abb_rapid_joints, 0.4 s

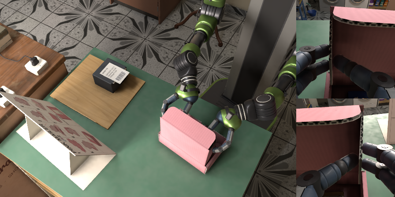R joints -18 -4 104 51 -42 51, 614 -7 965, 92 14 -36, 16 -99 0, 2, tips 0 9 140, 12 29 146, -12 27 145. L joints 2 -10 110 60 -52 41, 604 159 965, 93 -1 -36, -1 -100 0, 2, tips 0 -8 141, 12 -27 146, -12 -27 146. Torso joints 658. Base. Camera 1075 354 1989, -38 -40 -83, -68 73 -4
T_ROB_R: MoveAbsJ [-18.2,-3.9,104.1,51.3,-41.6,50.7], vmax, fine, tool0;
T_ROB_R: g_MoveTo 2.4;
T_ROB_R: Set_thumb [0.0,8.5,139.9];
T_ROB_R: Set_index [11.5,28.5,146.0];
T_ROB_R: Set_middle [-11.5,27.4,145.5];
T_ROB_L: MoveAbsJ [2.2,-10.1,110.1,60.2,-51.6,41.2], vmax, fine, tool0;
T_ROB_L: g_MoveTo 1.8;
T_ROB_L: Set_thumb [0.0,-8.1,140.5];
T_ROB_L: Set_index [11.5,-27.2,145.8];
T_ROB_L: Set_middle [-11.5,-26.8,145.7];
Set_torso [657.8];
Set_base [0.0,0.0,0.0];

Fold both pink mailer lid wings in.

T_ROB_R: MoveAbsJ [-18.7,-4.5,104.0,51.9,-40.4,49.5], vmax, fine, tool0;
T_ROB_R: g_MoveTo 0.0;
T_ROB_R: Set_thumb [0.0,7.8,139.8];
T_ROB_R: Set_index [11.5,23.2,145.0];
T_ROB_R: Set_middle [-11.5,25.3,144.6];
T_ROB_L: MoveAbsJ [2.1,-10.6,110.0,61.1,-51.2,39.7], vmax, fine, tool0;
T_ROB_L: g_MoveTo 0.0;
T_ROB_L: Set_thumb [0.0,-8.7,139.6];
T_ROB_L: Set_index [11.5,-21.9,144.9];
T_ROB_L: Set_middle [-11.5,-23.1,144.7];
Set_base [-0.2,-0.1,0.0];
